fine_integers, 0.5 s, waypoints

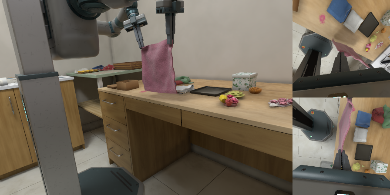R 409 -250 1017, 7 14 -99, 100 -1 7, 3. L 410 -30 1017, -7 -37 -93, 65 -72 24, 3. Base. Camera -209 -832 962, 59 77 -23, 78 -62 -9
40898,-25046,101663,-21868,-21783,-2271,297,41005,-2986,101684,26250,9612,-2788,254,0,0,0

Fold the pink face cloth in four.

40810,-25065,101762,-21755,-21860,-2282,341,40961,-2932,101662,26221,9562,-2784,335,3,-1,0
